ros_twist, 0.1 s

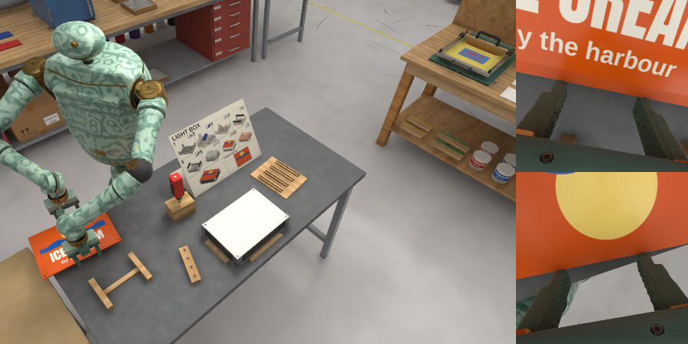R 398 -27 37, -1 -1 -100, 78 -63 0, 66. L 545 153 38, 1 2 -100, -78 62 1, 66. Base. Camera 1082 888 1305, -67 -14 -73, -26 96 5

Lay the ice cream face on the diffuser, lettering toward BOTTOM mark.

right_twist: {linear: {x: 0.000, y: 0.000, z: 0.000}, angular: {x: 0.00, y: 0.00, z: 0.00}}
right_gripper: {position: 0.066}
left_twist: {linear: {x: -0.004, y: -0.005, z: -0.004}, angular: {x: 0.00, y: 0.00, z: 0.00}}
left_gripper: {position: 0.066}
cmd_vel: {linear: {x: 0.000, y: 0.000}, angular: {z: 0.00}}
